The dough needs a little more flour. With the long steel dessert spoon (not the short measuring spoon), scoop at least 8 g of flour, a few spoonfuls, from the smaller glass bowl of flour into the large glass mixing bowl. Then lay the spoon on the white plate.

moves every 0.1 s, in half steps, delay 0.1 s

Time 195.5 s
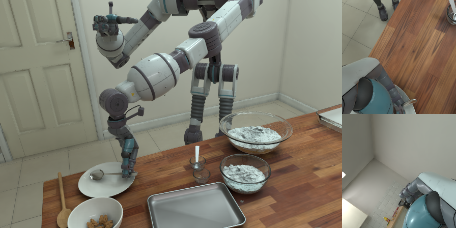C526 R451533524577492437436490424119t521486652i530630654m506630655e413601675 L454650448494575434484434427000t519452653i525436654m507434654e531555528

hold
hold
hold
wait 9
L499498502t504484494i503510496m499499499
L501498502t502517502i502483502m499474503
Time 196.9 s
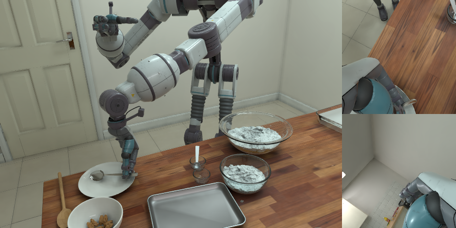C526 R451533524577492437436490424119t521486652i530630654m506630655e413601675 L454650448494575434484434427000t519452653i526435654m506434655e531556528

L501498502t502538502i502462502m499460502
Lt502539502i501458501m500468500
L501504504t500530498i502475499m501475499
L501508504i502479497m501481498
L501510504t499506498i502481497m501477498
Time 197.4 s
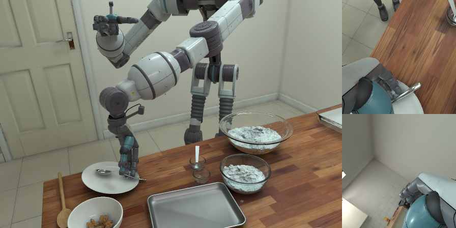C526 R452533524577492437436490424119t521486652i530630654m506630655e413601675 L454648449494575434485434427071t522493654i529400656m506402654e532555527

L502510507i502479498m500475498
L502508513i502480498m500478498e525512486
L504502522i502480498m500480498
L504490528i501481498m500484499
L510470530
